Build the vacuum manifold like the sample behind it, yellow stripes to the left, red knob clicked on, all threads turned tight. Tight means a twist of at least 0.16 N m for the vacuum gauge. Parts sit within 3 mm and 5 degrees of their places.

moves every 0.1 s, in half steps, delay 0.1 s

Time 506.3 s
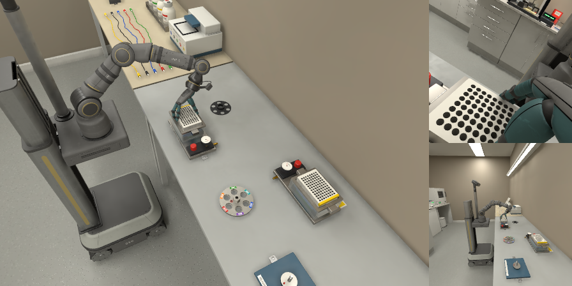C548 R476724486513594469410498457081t512489603i518587605m504586605e417666513

Rt500499500i500502499m500503500
Rt500499500i500503499m500503500
Rt500497499i500505498m500506499
Rt500493496i500510494m499510496
Rt501495497i499508495m499510495
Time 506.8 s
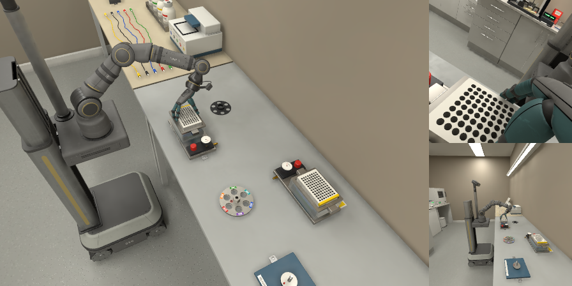C548 R477724486513594470410499457081t512487602i518590604m505590605e417666513

Ri499504497m499506497
Rm499501500
Ri500501499m500498501
Ri500502498
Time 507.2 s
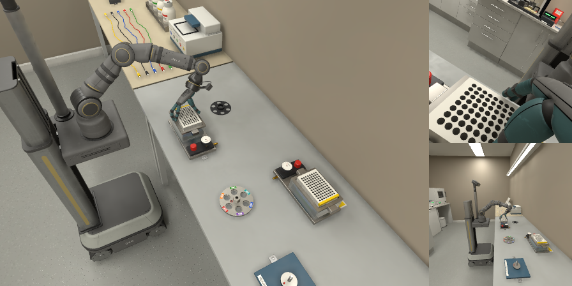C548 R477724486513594470410499457081t513483600i517593603m503598601e416666513

Rt500500499
R499492498
R499482498
R499462498
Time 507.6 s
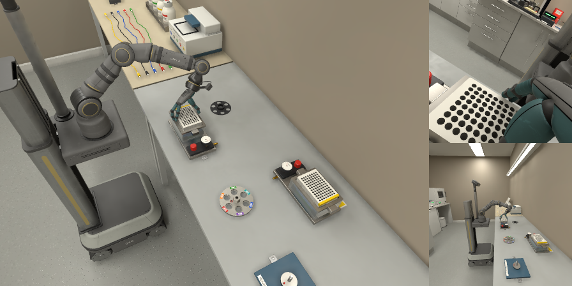C548 R477724486513594470410499457081t513483600i517592603m504596602e416666513

R501442497
R499418492495494498500
R496400484492484495500
R490390468485470489500
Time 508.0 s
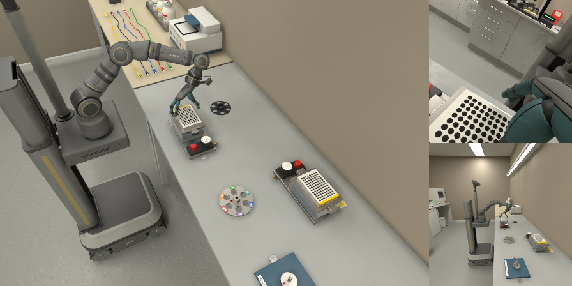C548 R477713485514594469410499456081t513484600i517592603m504596602e414663512

R484390453480456482500
R479402433475442473500
R474422422471432468500
R474450420474430467500
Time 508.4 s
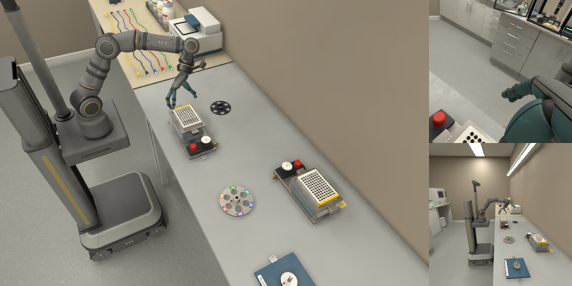C548 R475695477533587465425502434081t513483600i517592603m504596602e396649506

R479476429480436469500
R486492447486450475500
R493498466491466482500
R495500482
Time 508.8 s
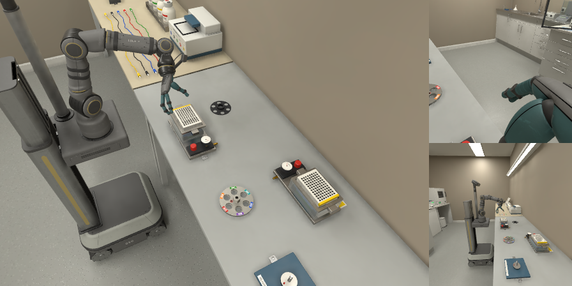C548 R472690466559576472453504412081t513483600i517592603m504596602e378643487

R499500492498492494500
hold
R502500499500500500500
hold
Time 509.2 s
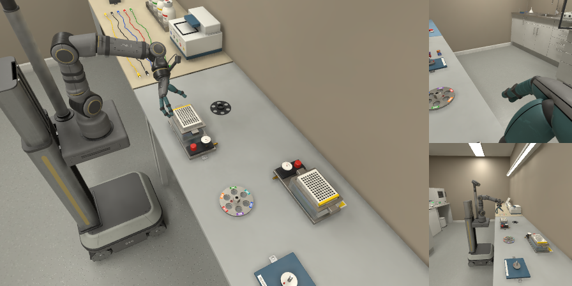C548 R471690465563573474458504409081t513483600i517592603m504596602e376643485

hold
hold
hold
hold
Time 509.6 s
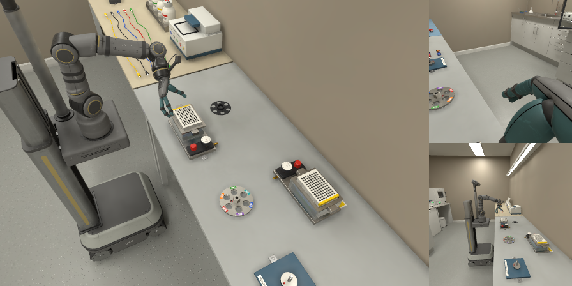C548 R471690465563573474457504410081t513483600i517593603m504596602e376643485

hold
hold
hold
hold
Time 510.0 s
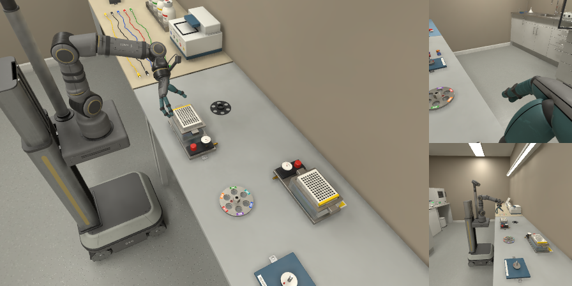C548 R471690465563573474457504410081t513483600i517593603m504596602e376643485

hold
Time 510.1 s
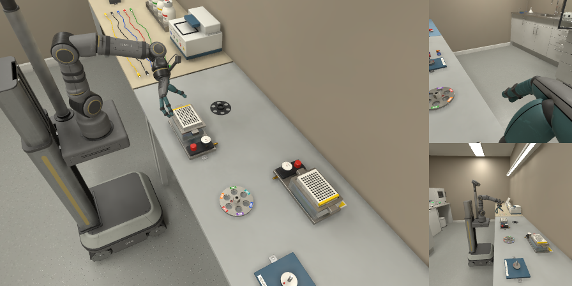C548 R471690465563573474457504410081t513483600i517593603m504596602e376643485

hold
hold
hold
hold
hold
hold
hold
hold
hold
hold
hold
Ri500501498
hold
hold
hold
Ri501503498
Ri501503498
Ri501503498
Ri500503498
hold
hold
hold
hold
hold
hold
hold
hold
hold
hold
hold
hold
hold
Ri500503498
Ri500503498
Ri500503498
hold
hold
hold
hold
hold
hold
hold
hold
hold
hold
hold
hold
hold
hold
Ri500503498
Ri500503498
Ri500503498
hold
hold
hold
hold
hold
hold
hold
hold
hold
hold
hold
hold
hold
hold
Ri501503498
Ri501503498
Ri500503498
hold
hold
hold
hold
hold
hold
hold
hold
hold
hold
hold
hold
hold
hold
Ri501503498
Ri501503498
Ri501503498
hold
hold
hold
hold
Ri500504497
Ri500504497
Ri500504497
Ri500503498
Ri500503498
Ri500503498
Ri500503498
Ri500503498
Ri500503498
Ri500503498
Ri500503498
Ri500503498
hold
hold
hold
hold
hold
hold
hold
hold
hold
hold
hold
hold
hold
hold
Ri500503498
Ri500503498
Ri500503498
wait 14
Ri501503498
Ri501503498
Ri500503498
done
